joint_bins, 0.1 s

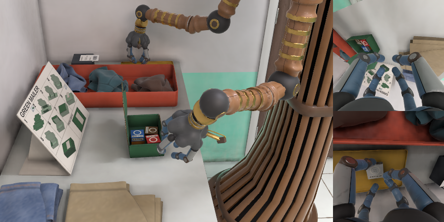R joints 18 16 17 76 0 -81 10, 631 -542 58, 19 -3 -98, 70 -69 16, 43, tips 0 -60 179, 0 -8 168, -8 3 170, -60 0 179. L joints 15 0 27 109 36 -106 -86, 517 417 198, 36 -43 -83, -46 69 -56, 37, tips 0 29 179, 28 0 179, 0 -28 179, -28 0 179. Torso joints 589. Base. Camera 628 1433 976, -8 -84 -53, -100 8 2

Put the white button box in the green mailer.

128 128 128 124 128 132 127 37 128 128 128 128 128 128 128 128 128 128 128 128 128 128 128 128 128 128 128 49 128 128 128 128 128 128 128 128 128 128 128 128 128 128 128 128
